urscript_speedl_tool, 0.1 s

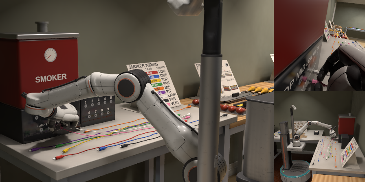R -334 480 1650, -16 83 53, 70 -29 65, 0, tips 25 50 155, 26 77 157, 9 63 92, -14 61 82, -31 59 74. Base. Camera 522, 0 18 98, 100 0 0

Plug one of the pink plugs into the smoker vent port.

speedl(in_tool([0.000, 0.000, 0.000, 0.00, 0.00, 0.00]), a=5)
rq_move(254)
set_thumb([0.000, 0.050, -0.020])
set_index([0.010, -0.056, -0.031])
set_middle([0.000, 0.002, 0.018])
set_ring([0.000, 0.000, 0.000])
set_little([0.000, 0.000, 0.000])
set_base([0.000, 0.000, 0.00])
